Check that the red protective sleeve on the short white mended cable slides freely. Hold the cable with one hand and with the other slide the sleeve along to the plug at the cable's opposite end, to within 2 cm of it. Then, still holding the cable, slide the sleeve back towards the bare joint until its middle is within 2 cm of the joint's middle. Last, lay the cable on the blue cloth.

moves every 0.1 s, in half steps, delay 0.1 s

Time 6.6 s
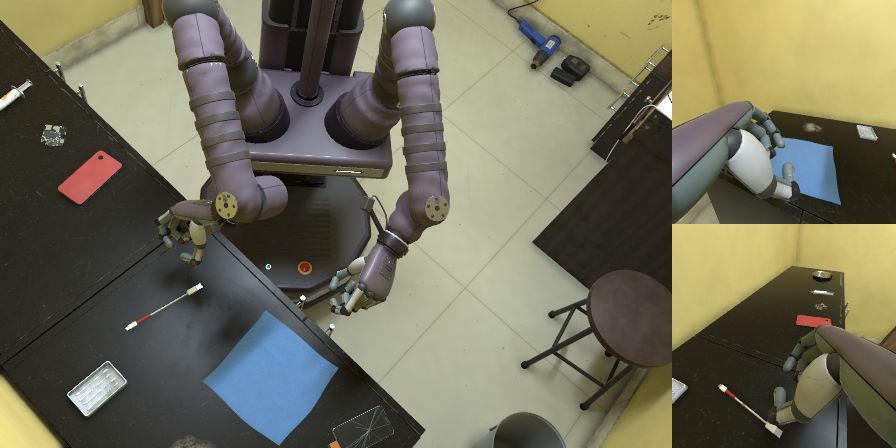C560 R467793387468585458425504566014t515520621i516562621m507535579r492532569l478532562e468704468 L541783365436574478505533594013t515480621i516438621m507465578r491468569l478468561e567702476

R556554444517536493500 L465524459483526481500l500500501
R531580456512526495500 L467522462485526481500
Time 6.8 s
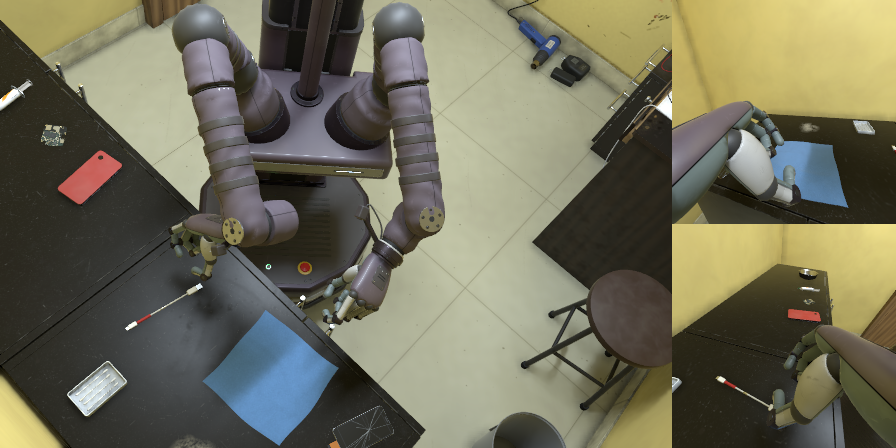C560 R473797382466589469435501576019t515517622i515567622m506535580r491532570l477532563e476712453 L537785361439577479516537591018t515483622i515433622m507465580r491468570l478469563e560707469

R510592471 L472520468487522485500e457540455
R499582484 L480514476489516489500e460534467
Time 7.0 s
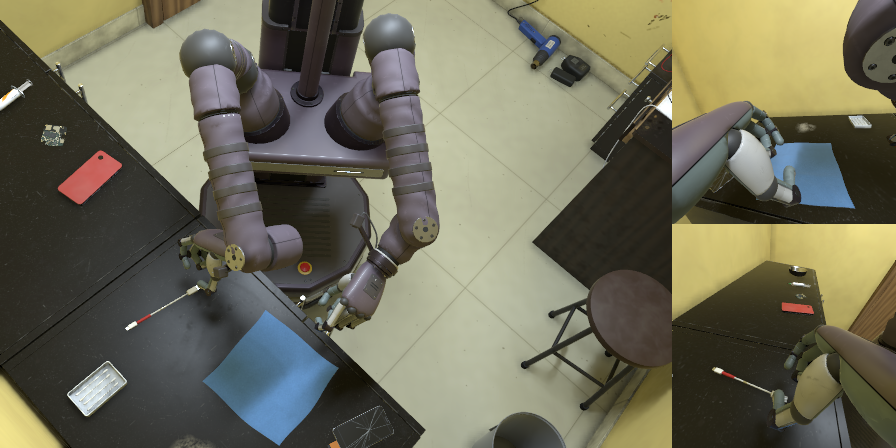C560 R475804379465590473439500579019t515517622i515567622m507535580r491532570l477532563e478717447 L535787358442579481524540589019t515483622i515433622m507465580r491468570l478469563e557710465

R495560492 L487508485492510493500e468526478
R496534498 L491504491494506496500
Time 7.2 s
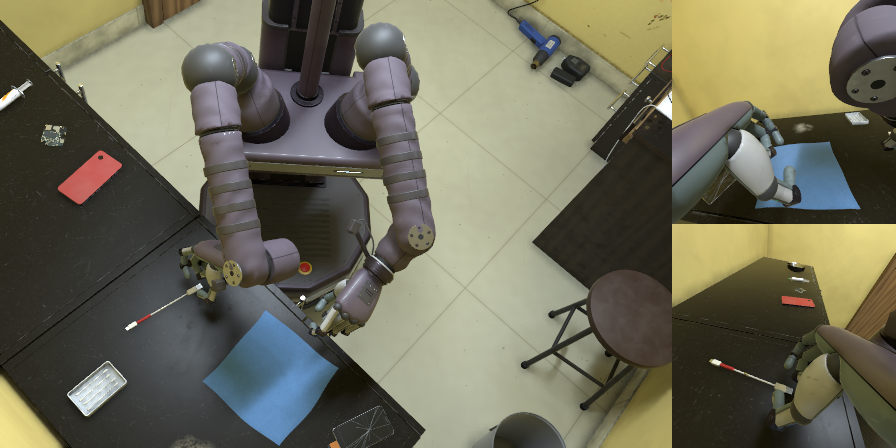C560 R474809378465590474440499580019t515517622i515567622m507535580r491532570l477532563e478718445 L534788356443580480527541587019t515483622i515433622m507465580r491468570l478469563e555711464

R498516500
hold
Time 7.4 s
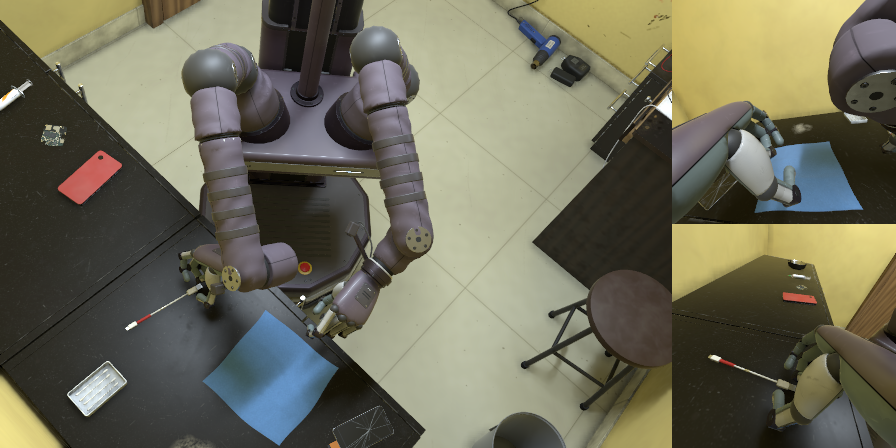C560 R474812378465590474440500580019t515517622i515567622m507535580r491532570l477532563e479720444 L533789355443580480529542586019t515483622i515433622m507465580r491468570l478469563e553713462

hold
hold
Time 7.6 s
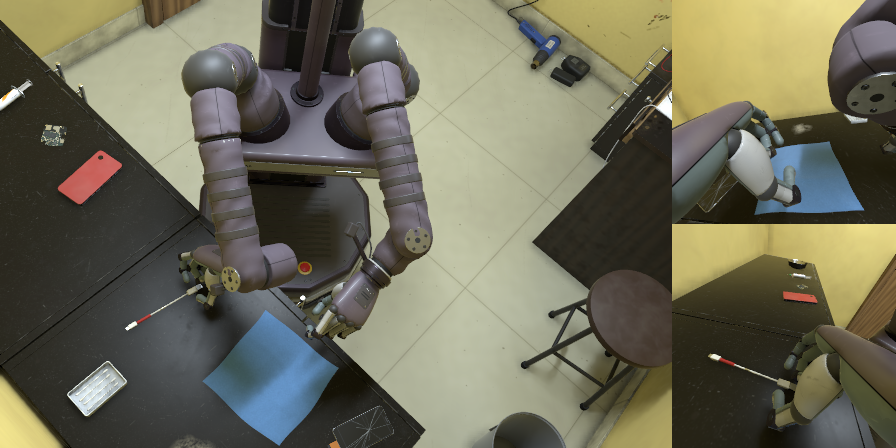C560 R474812378465590474439500580019t515517622i515567622m507535580r491532570l477532563e479720443 L533789355443580480530542586019t515483622i515433622m507465580r491468570l478469563e553713462

hold
hold
hold
R502496504 L502496504
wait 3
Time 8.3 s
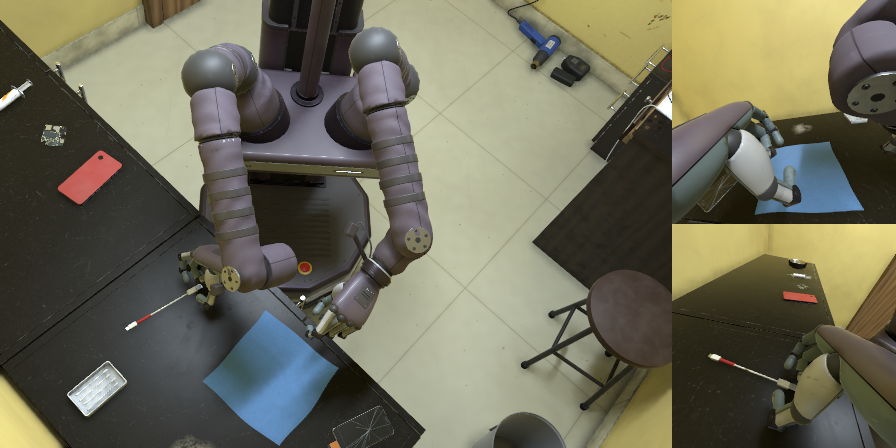C560 R474812378465590473439500580019t515517622i515567622m507535580r491532570l477532563e479720443 L533789355443580480530542586019t515483622i515433622m507465580r491468570l478469563e553713462

hold
R497512508t501505500i501495500
R497524514500502500500
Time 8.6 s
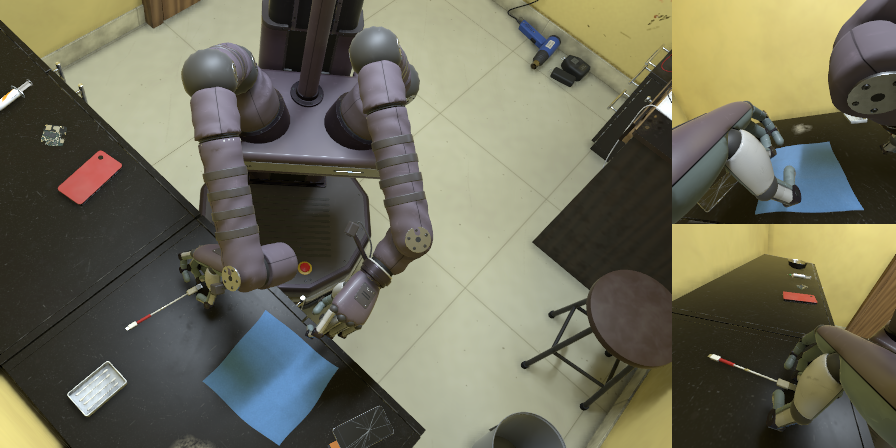C560 R474812378465590473439500580019t515517622i515567622m507535580r491532570l477532563e478720443 L533789355443580480530542586019t515483622i515433622m507465580r491468570l478469563e553713462

R495534516t500503500i500499500
R497536514t500505499i501496498m500500498r500500498l500500499
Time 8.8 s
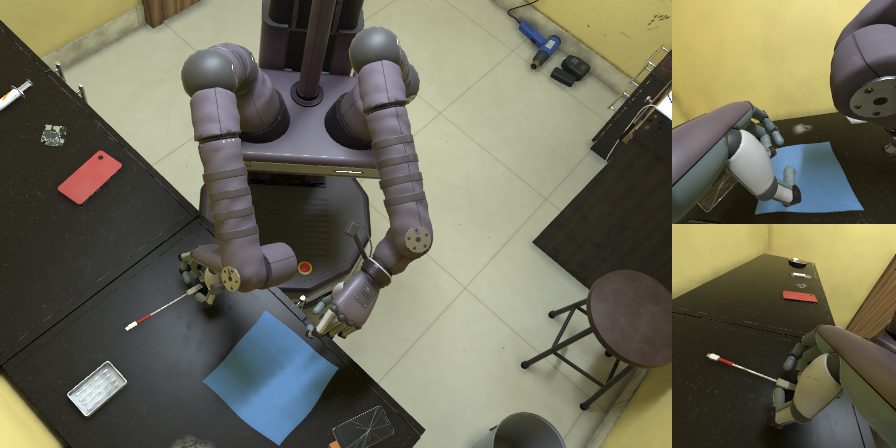C560 R474814379465590474440500580012t516521622i516562622m507535580r491532570l477532563e478720443 L533789355443580480530542586019t515483622i515433622m507465580r491468570l478469563e553713462

R497532510t500501500i500499500m500499500r500499500l501500500
R500526506t500503499i501493498m500500499r500500499l500500499
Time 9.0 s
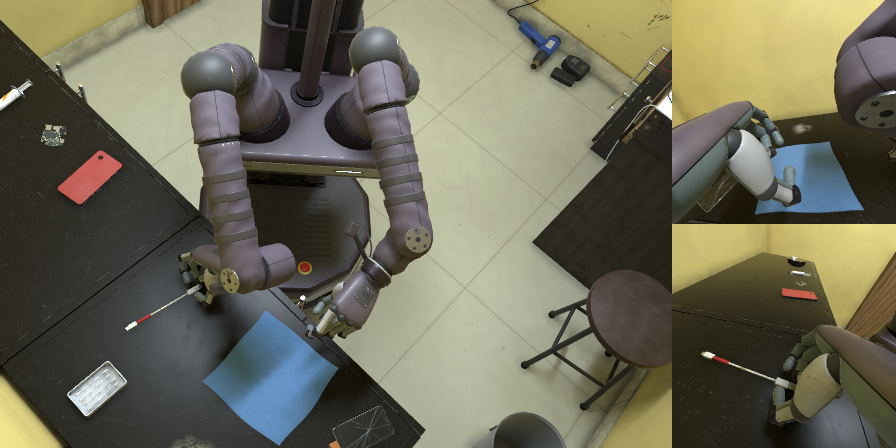C560 R473817380465590474440500580012t516522622i516563622m507535580r491532570l477532563e478721443 L533789355443580480530542586019t515483622i515433622m507465580r491468570l478469563e553713462

R502518504t500497500i500501501m500500501r500500501l500500501
R502512502t500499500
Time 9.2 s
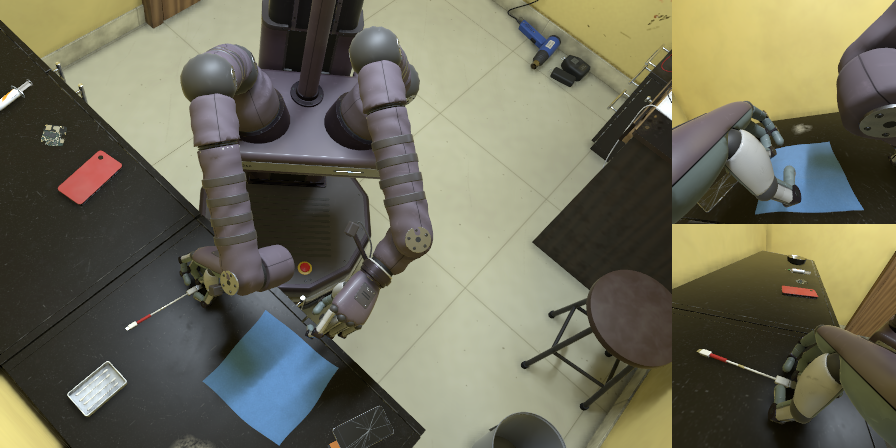C560 R473820380465590474440500580008t516524621i516559621m507535579r491532569l478532562e478722442 L533789355443580480530542586019t515483622i515433622m507465580r491468570l478469563e553713462

Ri499503502
hold
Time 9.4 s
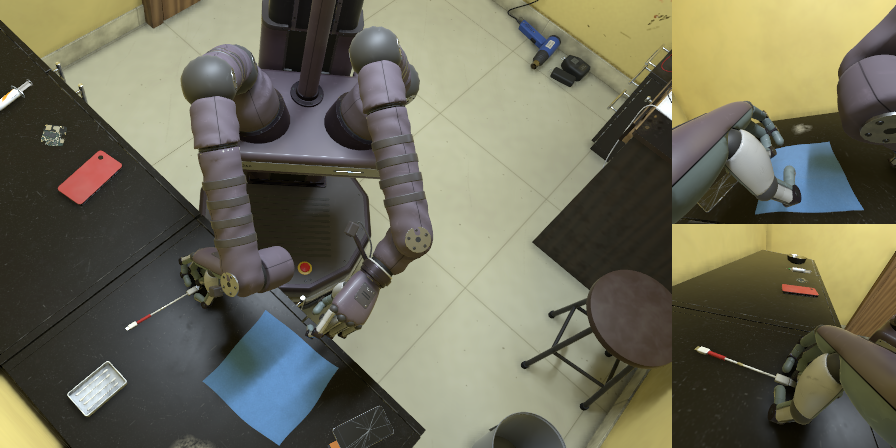C560 R473821380465590474440500580010t516523621i516561622m507535580r491532570l478532563e478722441 L533789355443580480530542586019t515483622i515433622m507465580r491468570l478469563e553713462

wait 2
R500502502
hold
R500504500
R500506500
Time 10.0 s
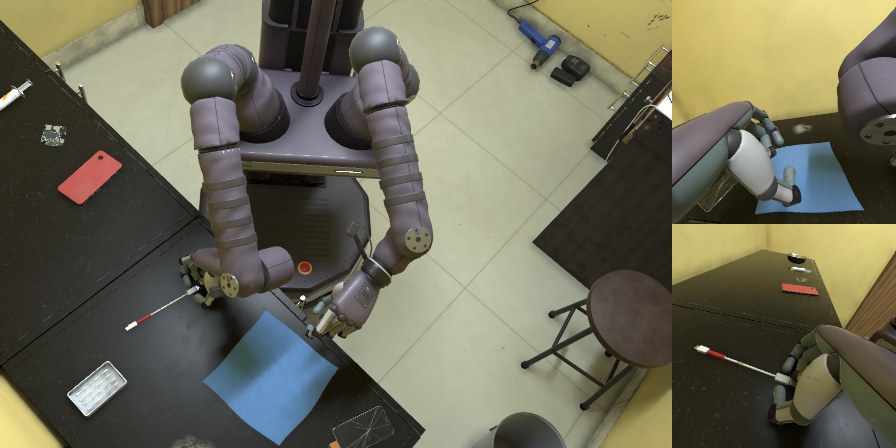C560 R473821380465590474440500580010t516523621i516562623m507535580r491532570l478532563e478722441 L533789355443580480530542586019t515483622i515433622m507465580r491468570l478469563e553713462

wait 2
Rt500504501i500495501
R500504500
hold
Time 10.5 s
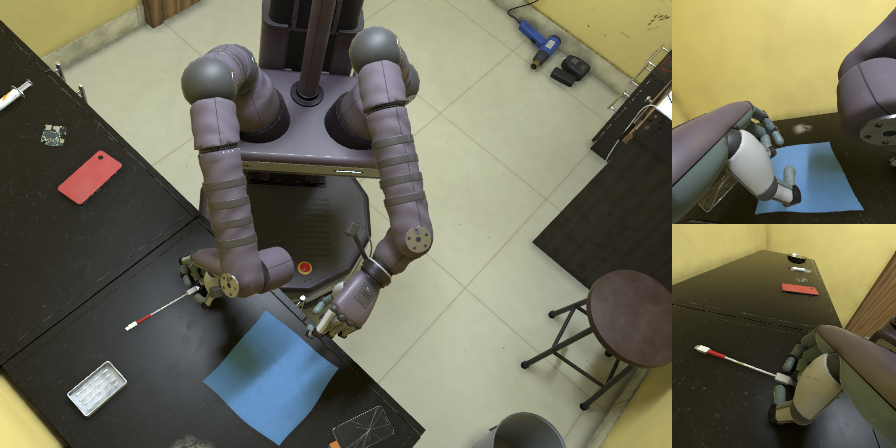C560 R473821380465590474440500580010t516523621i516561622m507535580r491532570l478532563e478722441 L533789355443580480530542586019t515483622i515433622m507465580r491468570l478469563e553713462

Rt500503500i501495500
R500504502i501495500
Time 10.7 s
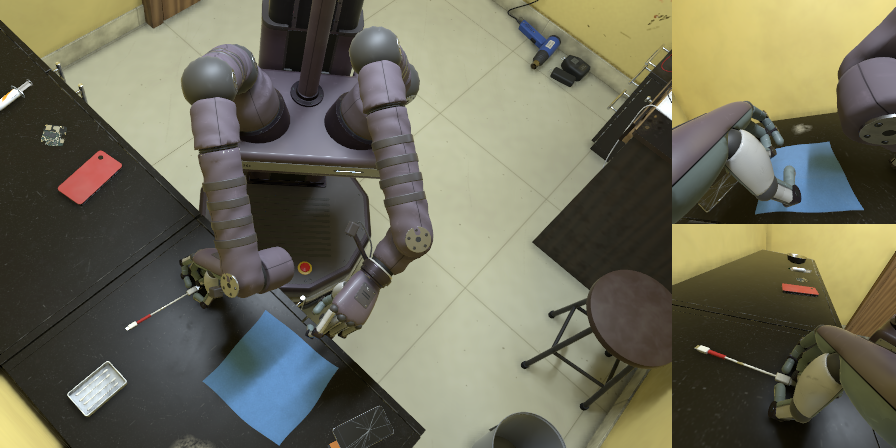C560 R473821380465590474440500580006t517526622i516558623m507535580r491532570l478532563e478722441 L533789355443580480530542586019t515483622i515433622m507465580r491468570l478469563e553713462

Ri501495500
Rt500503500i500495500
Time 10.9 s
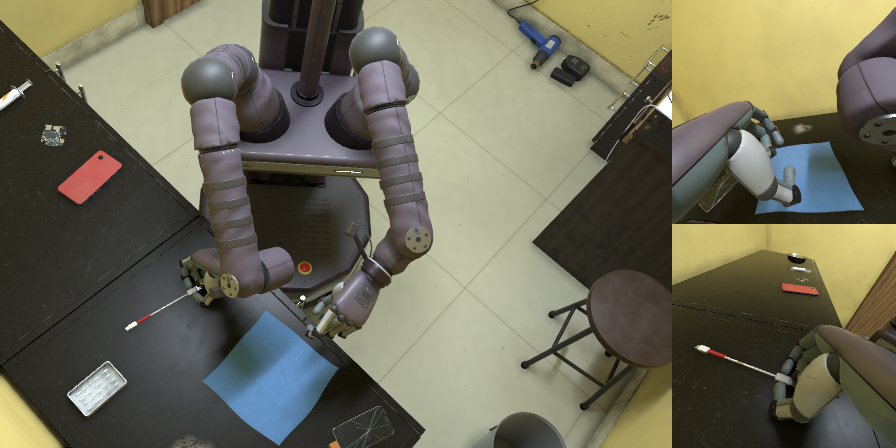C560 R473821380465590474440500580002t517527621i517555623m507535580r491532570l478532563e478722441 L533789355443580480530542586019t515483622i515433622m507465580r491468570l478469563e553713462

Ri500495500
Rt499499500i499500500
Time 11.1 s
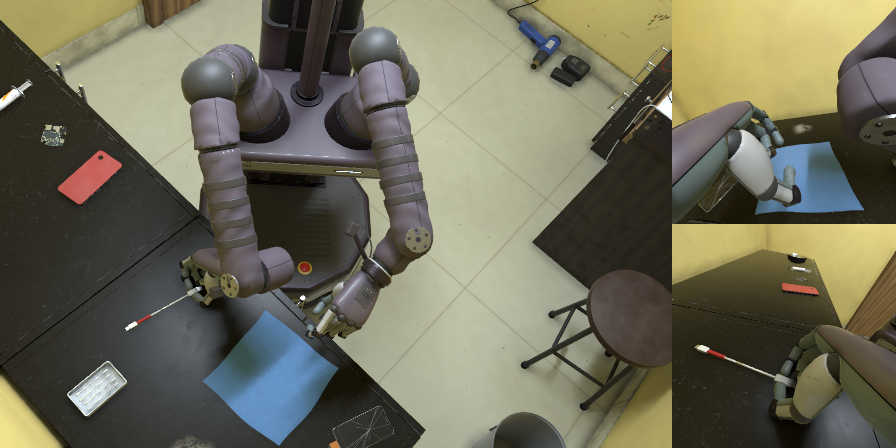C560 R473821380465590474440500580000t517528621i517553623m507535580r491532570l478532563e478722441 L533789355443580480530542586019t515483622i515433622m507465580r491468570l478469563e553713462

Rt499502499i500497498m500500499r500500499l500500498
Rt500507497i501493496m500500496r500500496l500500497
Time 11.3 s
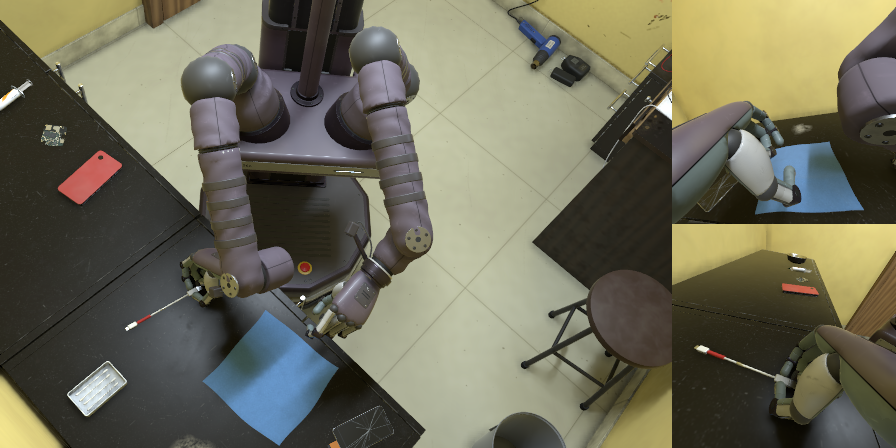C560 R473821380465590474440500580000t517528622i517552623m507535580r491532570l478532563e478722441 L533789355443580480530542586019t515483622i515433622m507465580r491468570l478469563e553713462

Rt500510497i502490495
Rm500500496r500500496l500501497
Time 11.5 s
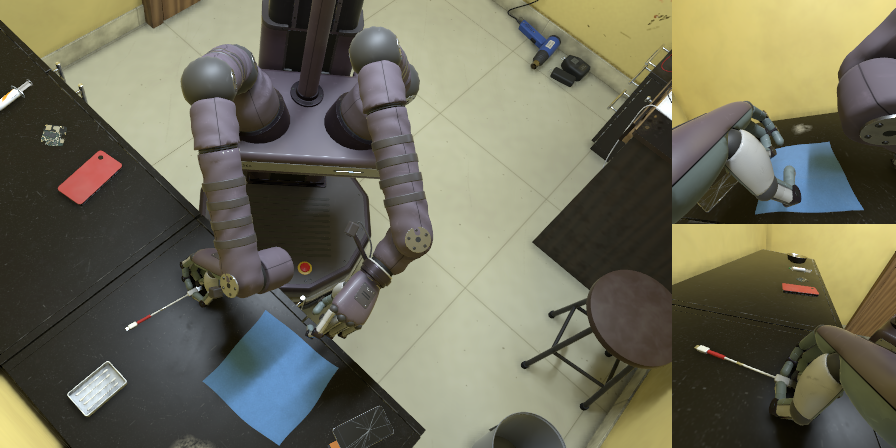C560 R473821380465590474440500580000t517529621i517552622m507535578r491532569l478532561e478722441 L533789355443580480530542586019t515483622i515433622m507465580r491468570l478469563e553713462

Rt500510497i502489495m500500496r500501496l500501497
Rm500500496l500501497
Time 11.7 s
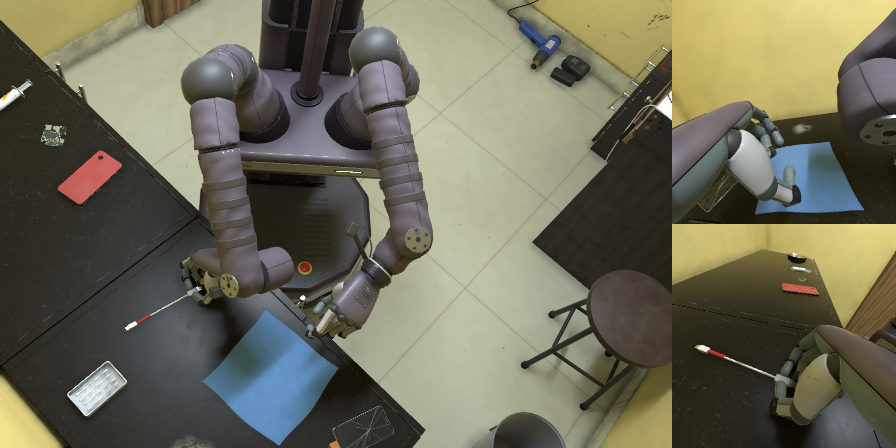C560 R473821380465590474440500580000t517529621i517552622m507535575r491532565l478532559e478722441 L533789355443580480530542586019t515483622i515433622m507465580r491468570l478469563e553713462

Rm500500496r500501497l500501497
R502500502m500500496r500501497l500501497 Lt501495500i501505500
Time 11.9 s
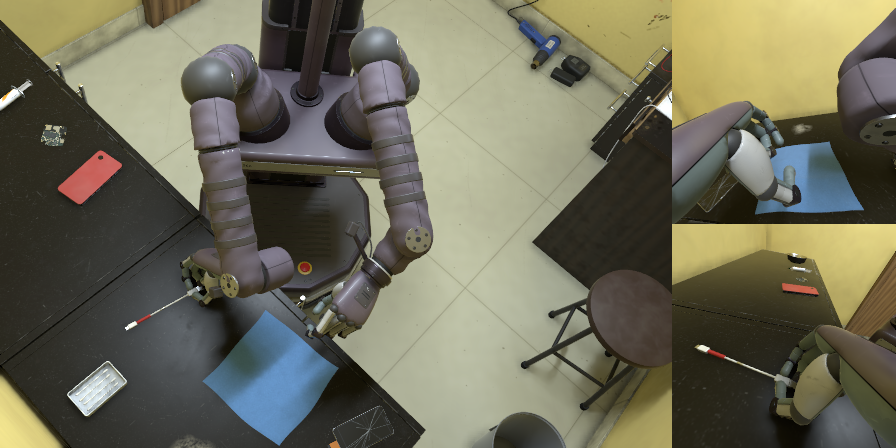C560 R473821380465590474440500580000t517529621i517552622m507535572r491533563l478533558e478722441 L533789355443580480530542586019t515483622i515433622m507465580r491468570l478469563e553713462

R502486502
R502468502m500501497r500501497l500501497
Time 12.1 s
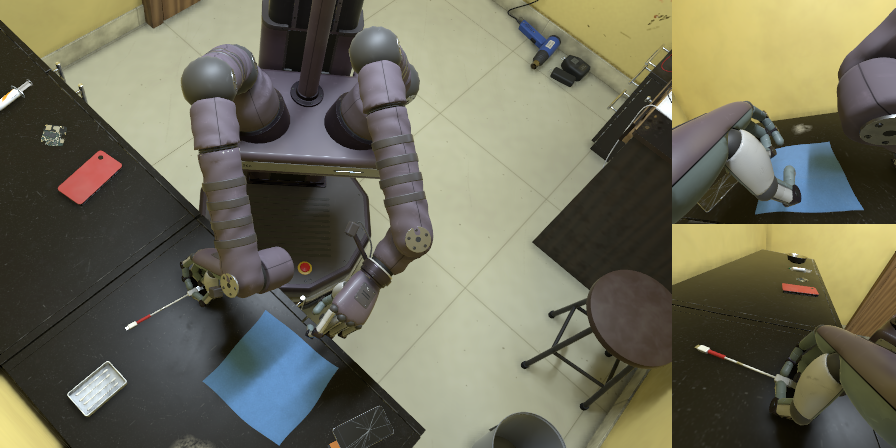C560 R473821380465590474440500580000t517529621i517552623m507535569r491534561l478534555e478722441 L533789355443580480530542586015t516480622i516436622m507465580r491468570l478469563e553713462

R502446498498494500500t500509497i502491495r500501497 Lt500498500i500503500
R504438496498486500500t500505498i501494497m500501498r500501498l500501498
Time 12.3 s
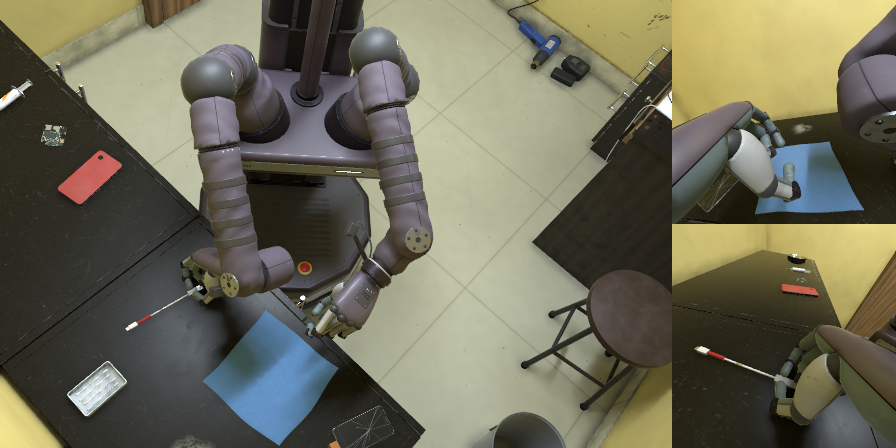C560 R473819380465590474440500580000t517529622i517552623m507535568r491534559l478534554e478721443 L533789355443580480530542586012t516478622i516438622m507465580r491468570l478469563e553713462

R507450490498474500500t500504498i501495497m500502498r500502499l499501499 Lt500499500
R511468487498464500500r500502499 Lt500498499i501504498m500500499r500500499l500500499
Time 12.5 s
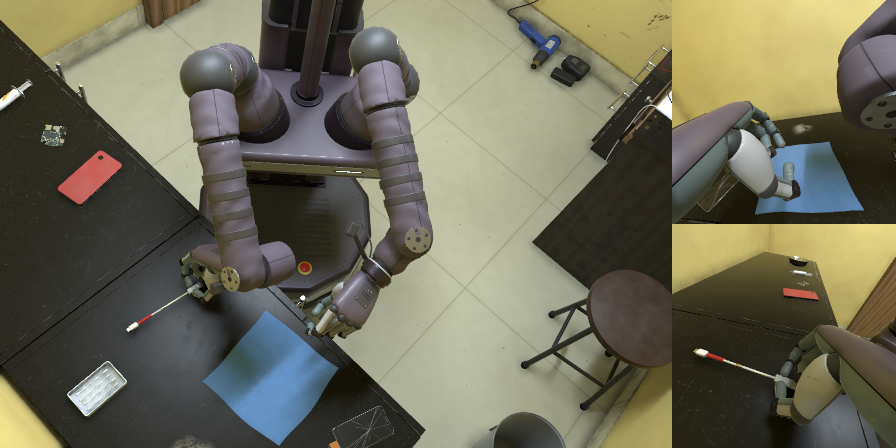C560 R474815380466590472438500578000t517529622i517552623m507536567r491535558l478534553e478719444 L533789355443580480530542586010t516477622i516439622m507465580r491468570l478469563e553713462

R511482481498456502500 Lt500499500i500501500m500500501r500500499l500499500
R513490481498452502500 Lt500497499i501504499m500500499l500500499
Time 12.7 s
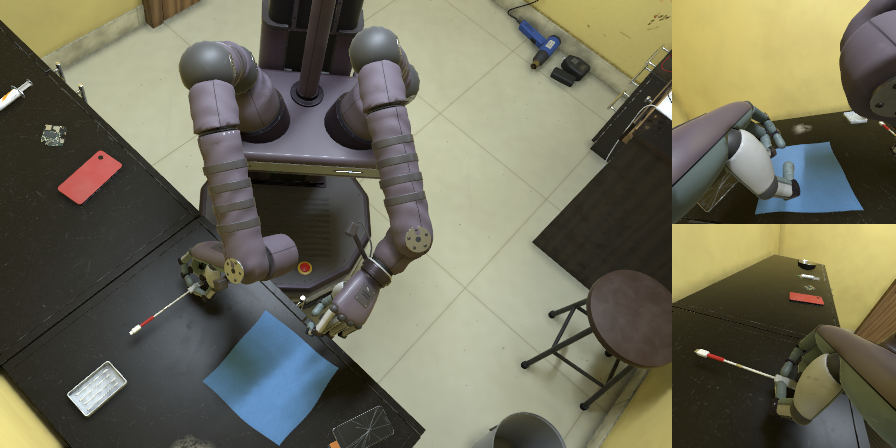C560 R475811378469590468429501571000t517529622i517552623m507538566r491537557l477535552e477716447 L533789355443580480530542586008t516476621i516441622m507465579r491468570l478468562e553713462

R516490479498450500500 Lt500501500i500498501m500500501r500500501l500500501
R513492481498450500500 Lr500500501
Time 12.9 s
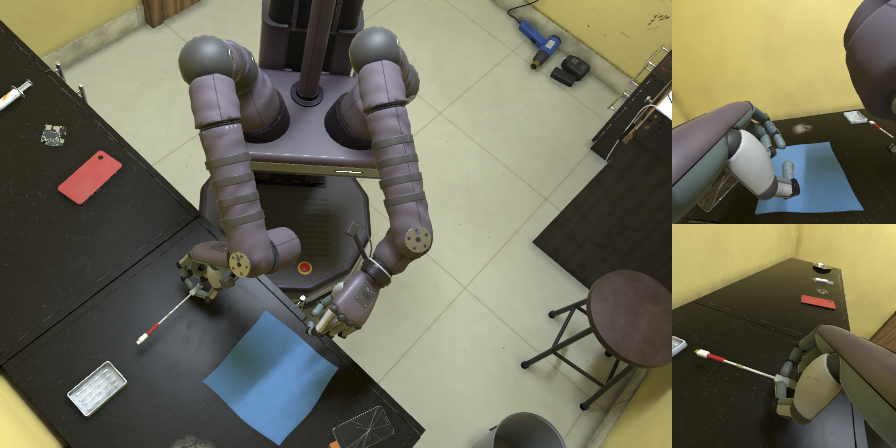C560 R475811376473590465422501563000t517529622i517552623m507538565r491537557l477535552e477716448 L533789355443580480530542586007t516475621i516441622m507465580r491468570l478468562e553713462

R514492479498450500500 Li499498501
R514492479496450500500
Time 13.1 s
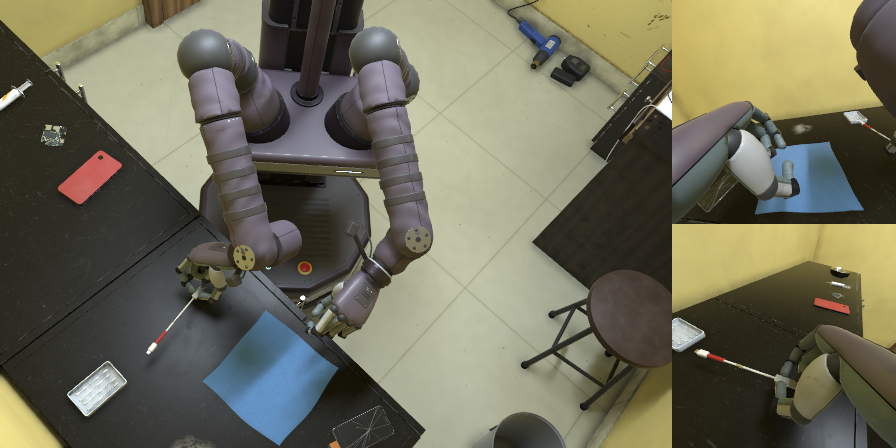C560 R477810374479589460413501549000t517529622i517552623m507538565r491537557l477535552e475713451 L533789355443580480530542586009t516476621i517440622m507465580r491468570l478468563e553713462

R514492479496450500500
R514492479496450500500
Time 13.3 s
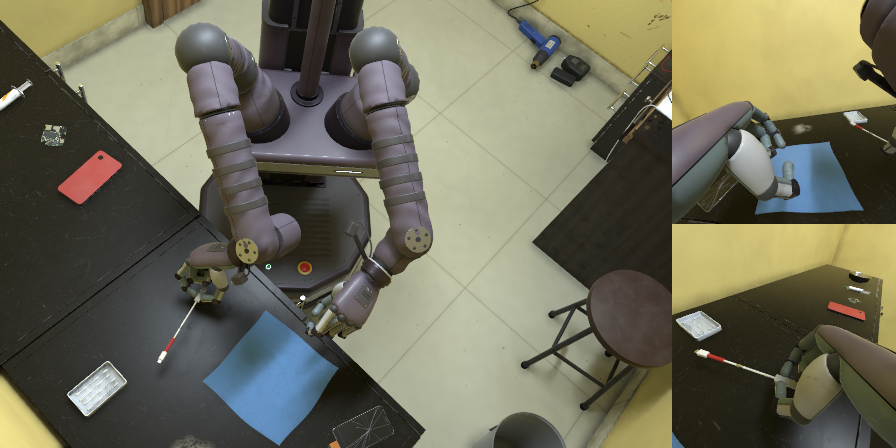C560 R478810372485589457407502536000t517529622i517552623m507538565r491537557l477535552e474712453 L533789355443580480530542586009t516476621i516440623m507465580r491468570l478468563e553713462

R512492479498450500500
R512492479498450500500
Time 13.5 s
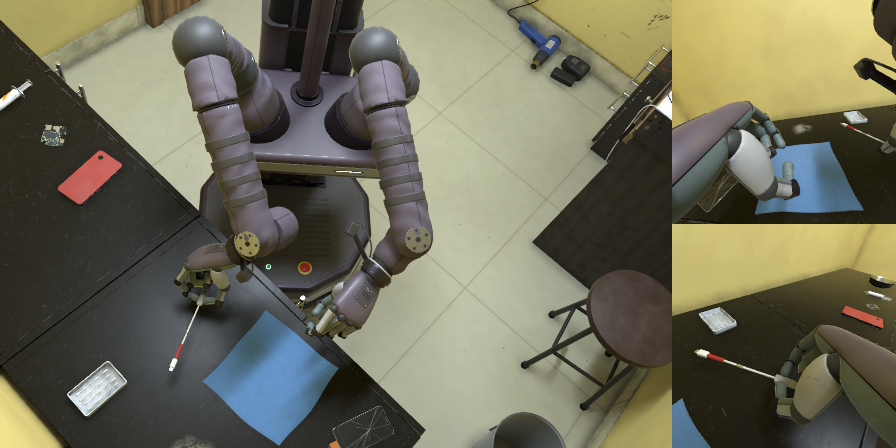C560 R479809370490589455404502526000t517529622i517552623m507538565r491537557l477535552e473711455 L533789355443580480530542586009t516477621i516440623m507465580r491468570l478468563e553713462

R512492479498450500500
R512492477496452500500
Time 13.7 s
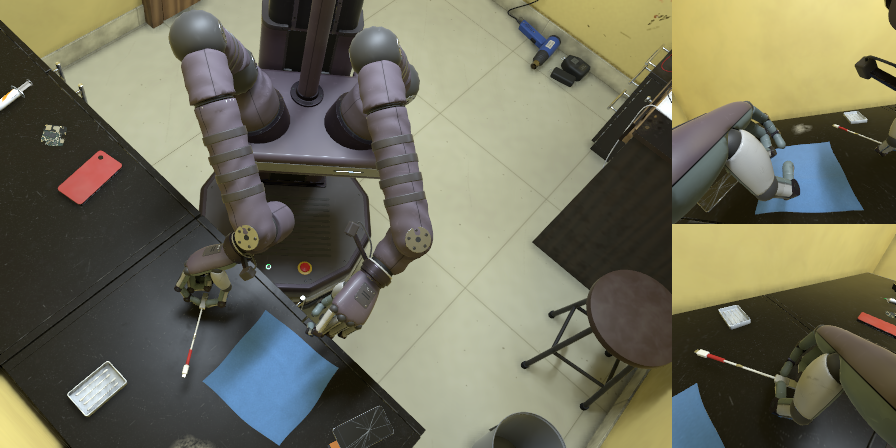C560 R481809368496589454401503513000t517529622i517552623m507538565r491537557l477535552e472710457 L533789355443580480530542586009t516477621i516440623m507465580r491468570l478468563e553713462

R514492477496452500500
R514492477496450500500
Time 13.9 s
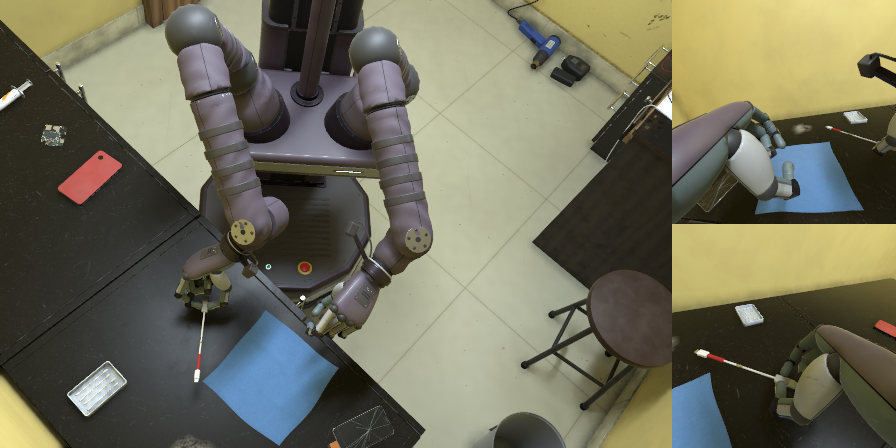C560 R482808366504588453400503496000t517529622i517552623m507538565r491537557l477535552e469709459 L533789355443580480530542586009t516477621i516440623m507465580r491468570l478468563e553713462

R512492477498450500500
R512492477498450500500
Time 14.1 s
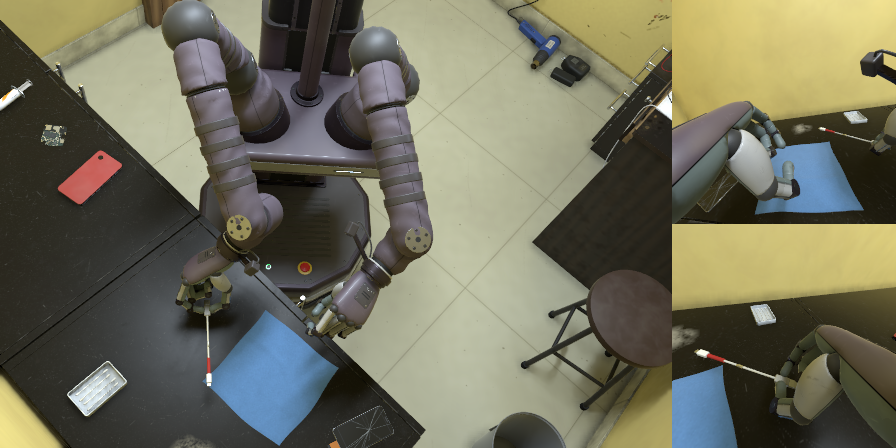C560 R483808364511588453402503482000t517529622i517552623m507538565r491537557l477535552e467708461 L533789355443580480530542586009t516477621i516440623m507465580r491468570l478468563e553713462

R512492477498450500500
R512492477496450500500t500505498i501494496
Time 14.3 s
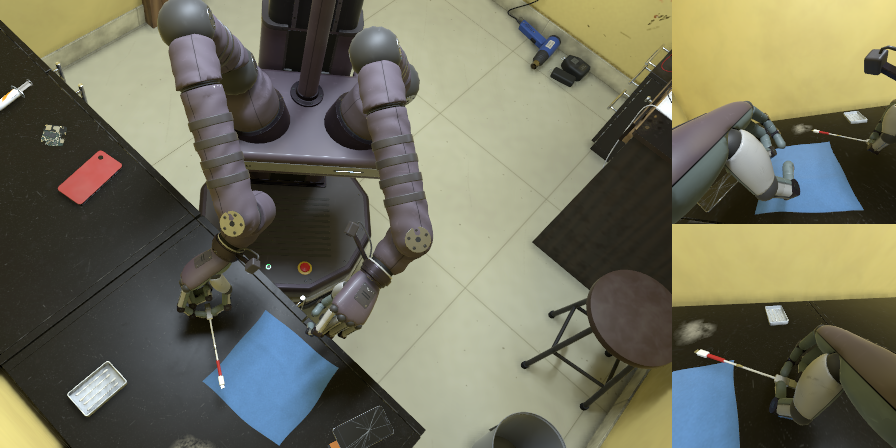C560 R484808362516588455404503472000t517529622i517552623m507538565r491537557l477535552e466708462 L533789355443580480530542586009t516477621i516440623m507465580r491468570l478468563e553713462

R512492475496450500500t500504499i501495497
R512492475496450500500
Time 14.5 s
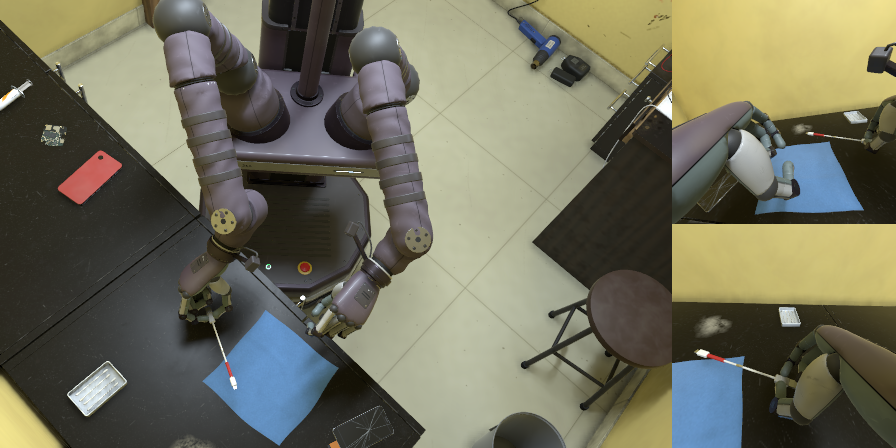C560 R486807360524587457410503456000t517529622i517552623m507538565r491537557l477535552e464708464 L533789355443580480530542586009t516477621i516440623m507465580r491468570l478468563e553713462

R512492475498452500500
R514492475498452500500t500504498
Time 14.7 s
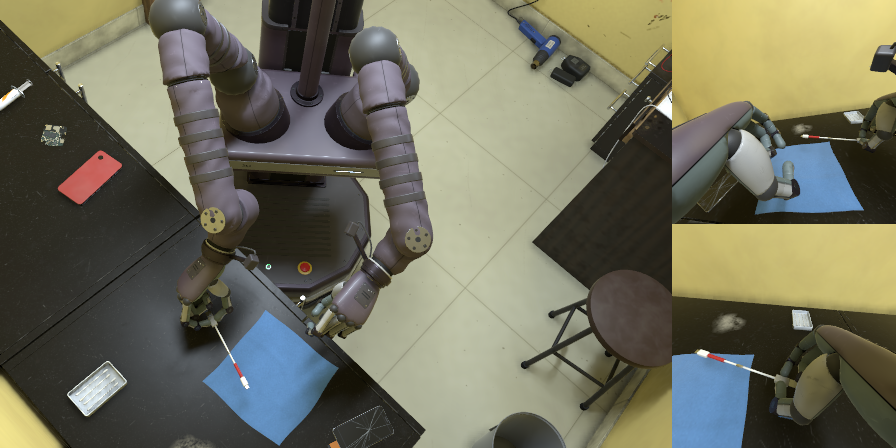C560 R487807358528587460415502447001t517529622i517552623m507538565r491537557l477535552e463708464 L533789355443580480530542586009t516477621i516440623m507465580r491468570l478468563e553713462

R514492475498450500500t500505498i501494497
R514494475496450500500t500504498
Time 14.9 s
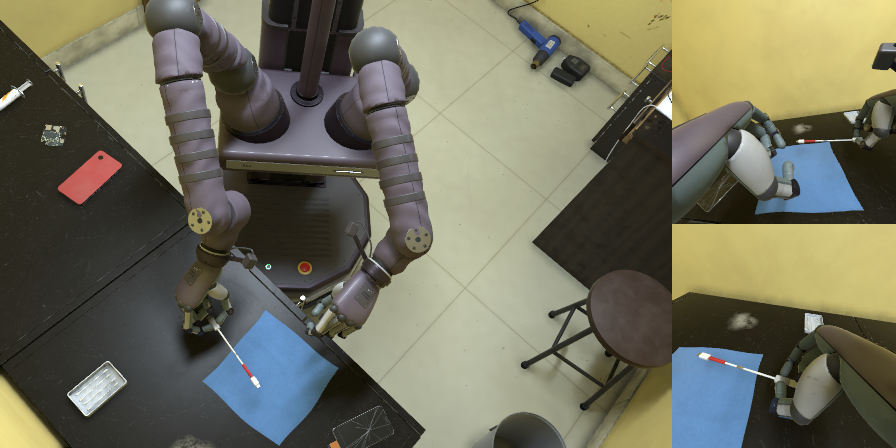C560 R489806356534587465425502433001t517529622i517552623m507538565r491537557l477535552e459709464 L533789355443580480530542586009t516477621i516440623m507465580r491468570l478468563e553713462

R514492473496450498500t500505498i501493496
R512492473496450498500t501507497i502492495 L500500500
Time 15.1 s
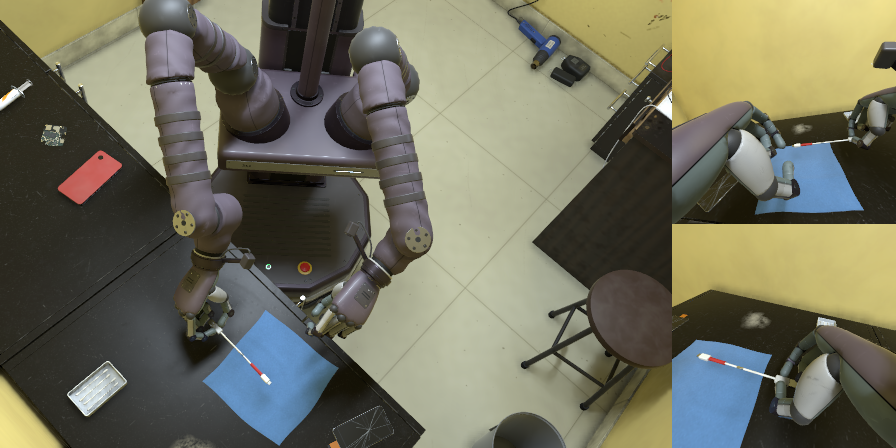C560 R490806354539587469436502424001t517529622i517552623m507538565r491537557l477535552e456711463 L533789355443580480530542586009t516477621i516440623m507465580r491468570l478468563e553713462

R510492471496452500500t501508497i502491495 L489508491
R510492473496456500500t500509496i502490494 L475516480
